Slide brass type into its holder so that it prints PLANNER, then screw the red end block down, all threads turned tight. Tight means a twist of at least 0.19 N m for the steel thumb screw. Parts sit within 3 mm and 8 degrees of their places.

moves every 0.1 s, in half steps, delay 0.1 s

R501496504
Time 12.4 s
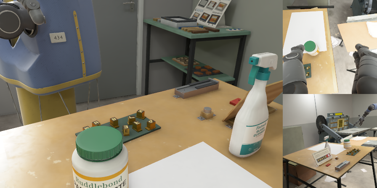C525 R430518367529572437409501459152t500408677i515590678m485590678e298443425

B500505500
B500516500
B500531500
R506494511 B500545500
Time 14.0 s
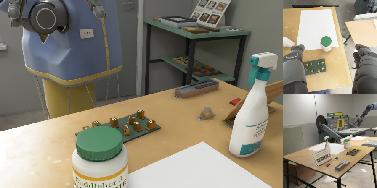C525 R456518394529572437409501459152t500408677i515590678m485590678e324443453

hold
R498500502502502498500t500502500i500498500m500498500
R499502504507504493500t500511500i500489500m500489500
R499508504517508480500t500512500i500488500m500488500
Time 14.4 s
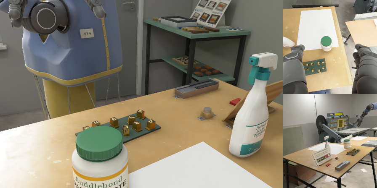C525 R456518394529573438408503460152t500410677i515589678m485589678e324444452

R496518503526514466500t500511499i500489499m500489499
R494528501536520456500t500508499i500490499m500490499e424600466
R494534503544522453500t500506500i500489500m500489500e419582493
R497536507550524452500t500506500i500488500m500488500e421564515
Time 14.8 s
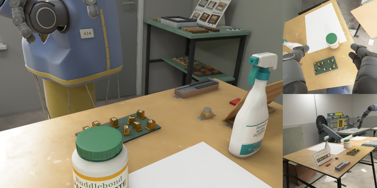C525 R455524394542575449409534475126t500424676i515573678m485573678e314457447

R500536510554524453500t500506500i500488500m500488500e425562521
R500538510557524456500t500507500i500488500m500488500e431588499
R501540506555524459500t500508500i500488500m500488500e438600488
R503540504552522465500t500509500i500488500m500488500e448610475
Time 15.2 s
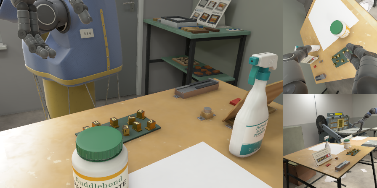C525 R456532396561573469426566512105t500431677i515559678m485559678e299470450

R504534507549520470500t500509500i500488500m500488500e457618470
R506532511550518474500t500509500i500488500m500488500
R507534513550518476500t500509500i500488500m500488500
R509536515553518477500t500510500i500488500m500488500e475588489
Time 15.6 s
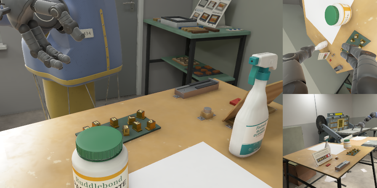C525 R457541397574566485447570548080t500442677i515544678m485544678e291493445

R513538514559520478500t500510500i500488500m500488500e476558501
R515542515563520479500t500512500i500488500m500488500
R518544519568520483500t500512500i500495500m500495500
R518544519571520486500t500512500i500495500m500495500
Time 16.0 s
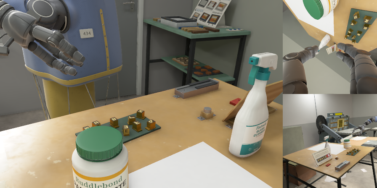C525 R460550400583556500468548581053t500455677i515531678m485531678e287508442

R518542521571520490500t500512500i500496500m500496500
R521540522572520494500i500499500m500499500
R521538526572520502500t500508498i500493498m500493498
R524534528571520509500t500504500i500499500m500499500
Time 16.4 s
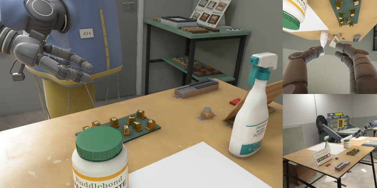C525 R465559405588545514484500599037t500468677i515527678m485527678e287515440

R524530530570520513500t500507498i500495499m500495499
R523528532569522519500t500515495i500490497m500490497
R521522535567524528500t500502500i500498500m500498500
R521518537562524535500t500496502i500504501m500504501
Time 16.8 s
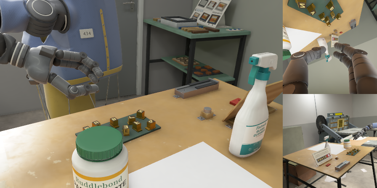C525 R470567411587544523503449586017t500479673i515519676m485519676e291522434

R519514537559528539500
R515510536556532544500
R511506535548534550500
R508504533541534551500
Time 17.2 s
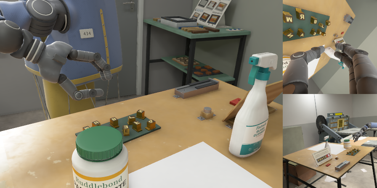C525 R473570418578557527538424553030t500473676i515525678m485525678e299533425

R506502529532536551500e599574434
R503500528526538550500
R501496528524538550500
R502494522516530540500
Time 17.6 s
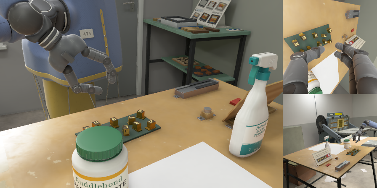C525 R474572424562575524572434519031t500472676i515526678m485526678e319549411

R501496514507518525500e560500472
R498496509503512516500e524474487
R498496509503510514500e511458492
R498496509503510514500e505456495
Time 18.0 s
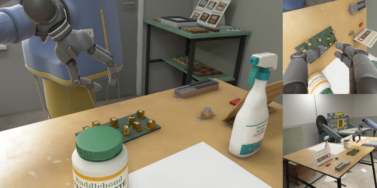C525 R474571426552583521584446503031t500472676i515526678m485526678e334550403

R500496508503510514500e504454497
R500498508503512514500
R500496508502512512500
R500498508502510512500e498448502
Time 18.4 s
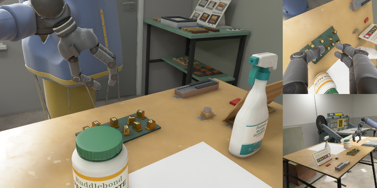C525 R473572427545587519589455495031t500472676i515526678m485526678e337541401

R500496508502510512500e494438503
R498496509503514514500e500442502
R498496509501516516500e508446498
R500494508501514514500e508448500
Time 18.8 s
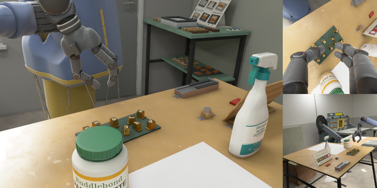C525 R473572428539590518592463486031t500472676i515526678m485526678e339530401

R498496509500514512500e511452504
R496496509500514512500e509454504
R498496509501514514500e515454501
R500496508501514514500e519452502
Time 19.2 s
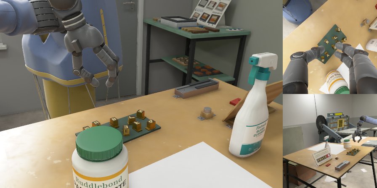C525 R472572429532594515593472476031t500472676i515526678m485526678e342519401

R499496506499514515500e517452503
R498494509499516515500e522446506
R496494511498522519500e526434507
R496494511496524521500e534426510
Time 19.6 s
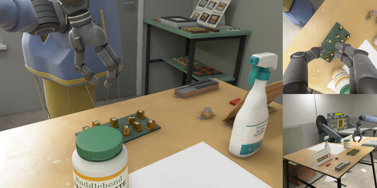C525 R472571430523597512592483465031t500472676i515526678m485526678e347507401

R496494509498522519500e531434512
R497494507498514513500e518454511
R497496505497508507500
hold
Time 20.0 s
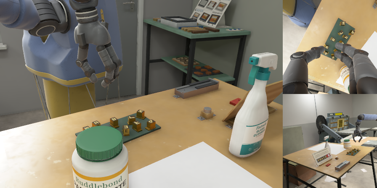C525 R471571431513599508588492452031t500472676i515526678m485526678e354493404

hold
hold
hold
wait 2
R501496506
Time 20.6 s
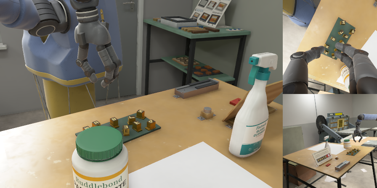C525 R470571431512599507587493452031t500472676i515526678m485526678e355492404

hold
R499496506
R499496504
hold
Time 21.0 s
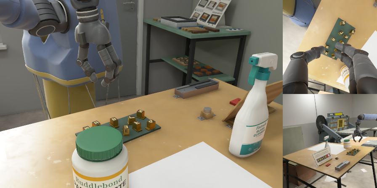C525 R470570431512599507587493452031t500472676i515526678m485526678e355492404

hold
R500502502e492500502
R498508502e491496504
R496528499e485496505
R493554493e483496507
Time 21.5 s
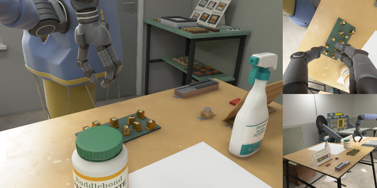C525 R470572431512599507587493452031t500472676i515526678m485526678e354490404

R489580488e482512501
R487596484e482544489
R487596484e485554485
R487582486e487548488
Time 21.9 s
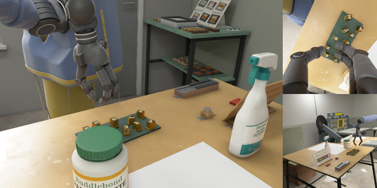C525 R468588428512599507587493452031t500472676i515526678m485526678e352493404

R493552493e488534492
R496526499e489524496
R498508502e494512499
R498500502500500500500
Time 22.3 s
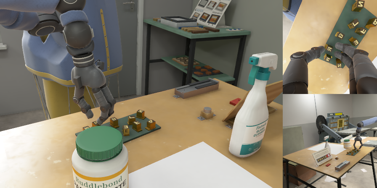C525 R466601426512599507587493452031t500472676i515526678m485526678e351499402

R500498502
hold
hold
R501498504
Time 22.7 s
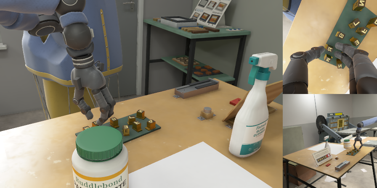C525 R466602426512599508587493452031t500472676i515526678m485526678e351500402

R501500506
R503504506
R503508506500498500500
R501514504
R501516504
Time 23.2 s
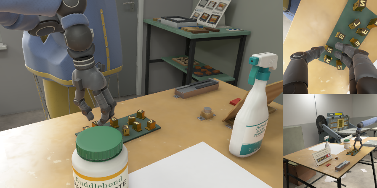C525 R467603426512599508588493452031t500472676i515526678m485526678e352500402

R501512504
R501506504
hold
R498498502
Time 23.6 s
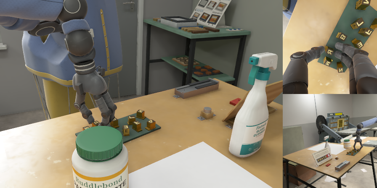C525 R467606426512599508588493453031t500472676i515526678m485526678e353501401

hold
hold
Rt500501500i500499500m500499500
Rt500505500i500496500m500496500
hold
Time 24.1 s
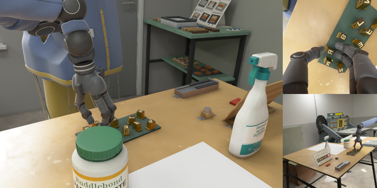C525 R467606426512599508588493453030t500473676i515525678m485526678e352502401

Rt500505500i500496500m500496500
Rt500504500i500496500m500496500
Rt500501500i500501500m500501500
Rt500508497i500494498m500494498
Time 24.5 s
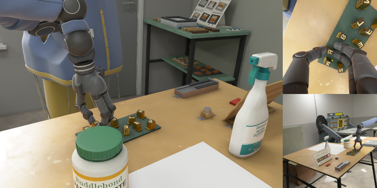C525 R467606426512599508588493453020t500478676i515521678m485521678e352502401

Rt500516494i500488496m500488496
Rt500521490i500483494m500483494
R501490504t500518492i500488496m500483494
R501482504t500514494i500494498m500483494
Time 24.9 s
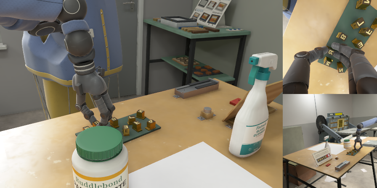C525 R467606426512599508588493453009t500484674i515511674m485521678e352502401

R506462509498496500500t500509497i500501501m500484495e499482504
R513442516496488499500t500506498i500504502m500486495e510468508
R538440537491464498500t500504499i500506503m500488496e540454504
R563456563485438495500t500503500i500506503m500489497e578446501
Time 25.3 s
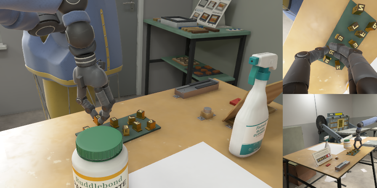C525 R468599428512599507590492456007t500485674i515507673m485522678e353497402

R586476583476420492500t500501500i500506502m500491497e606444498
R596490593471408487500t500501500m500492498e618450501
R596496595469404488500t500500499i500504501m500494498e624454508
R594498596467406488500i500504502m500495499e631456515
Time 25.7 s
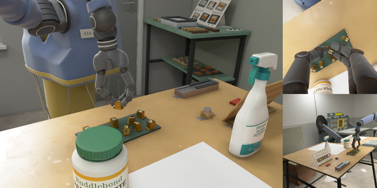C525 R486593443516599498598485512012t500482676i515513676m485521678e376484402

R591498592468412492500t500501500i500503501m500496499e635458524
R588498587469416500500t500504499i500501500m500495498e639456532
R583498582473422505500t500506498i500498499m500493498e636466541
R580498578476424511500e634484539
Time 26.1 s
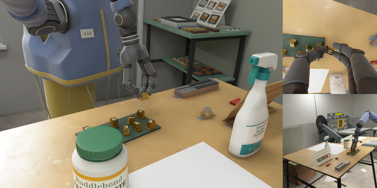C525 R506593461523597488568493573015t500481676i515517677m485520678e408473408

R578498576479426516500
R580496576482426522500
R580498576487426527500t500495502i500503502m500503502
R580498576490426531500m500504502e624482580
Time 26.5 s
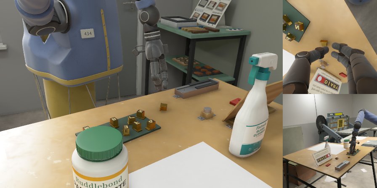C525 R524593476518597484518512598006t500486674i515515676m485514676e439467419

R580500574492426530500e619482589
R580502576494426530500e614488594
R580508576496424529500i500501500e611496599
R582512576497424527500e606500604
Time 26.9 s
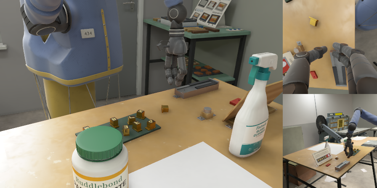C525 R541594491503599485461515591014t500481676i515517678m485518678e466463438

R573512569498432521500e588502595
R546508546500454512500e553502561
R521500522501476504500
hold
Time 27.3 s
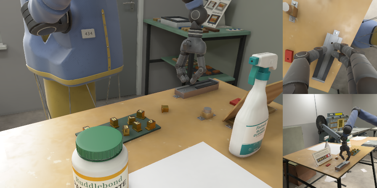C525 R556596504494598483422506563015t500480677i515518678m485518678e485463458

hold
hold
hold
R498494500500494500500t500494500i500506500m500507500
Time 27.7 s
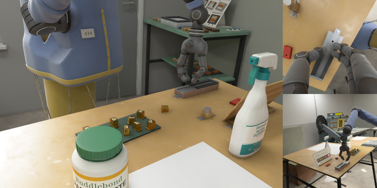C525 R557596505494598483420506560015t500480677i515518678m485518678e485463459

R495488493500482502500t500489500i500511500m500511500
R483484477502458502500
R473482465504434499500
R464486452502414491500m500503500e421470442
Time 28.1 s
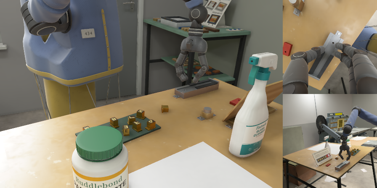C525 R555595503496599483412504547032t500472677i515527678m485526678e482460457

R461494446499404486500e407474431
R461496446495402485500e403480429
R464498452491408487500e409490432
R466498454489410494500e419494442
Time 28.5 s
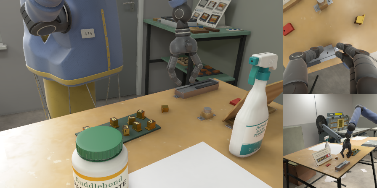C525 R548593492514598486402512481037t500470677i515529678m485529678e463454444

R468498453488414502500e432496454
R471498455488416511500e442496464
R473498456489418516500e459496479
R473498458490420522500e475486497
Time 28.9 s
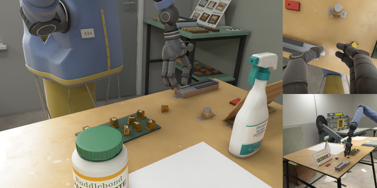C525 R541593481522597490434507425037t500470677i515529678m485529678e448452435

R475502458495420525500e488478513
R475506458497422527500e499482516
R473518456499420525500e506496509
R473536458501420518500e509510496
